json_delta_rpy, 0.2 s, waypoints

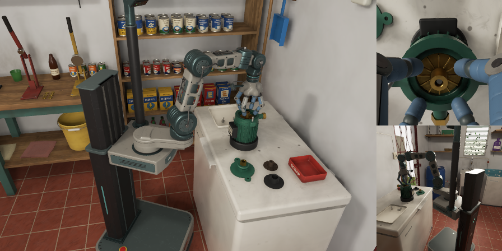R 493 273 212, -1 0 -100, 28 96 0, 58, tips 0 -40 157, 38 0 157, 0 37 157, -38 0 157. Base. Camera 589 -1018 927, -25 80 -54, 95 31 1

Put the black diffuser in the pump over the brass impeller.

{"arm": {"position": {"x": 4.3, "y": -5.1, "z": 16.9}, "rotation": {"roll": 0.7, "pitch": -0.9, "yaw": 0.0}, "grip": 0.40, "thumb": {"thumb_x": 0.0, "thumb_y": -1.8, "thumb_z": -0.1}, "index": {"index_x": 3.8, "index_y": 0.0, "index_z": 0.3}, "middle": {"middle_x": 0.0, "middle_y": 4.4, "middle_z": 0.6}, "ring": {"ring_x": -4.6, "ring_y": 0.0, "ring_z": -0.5}}}
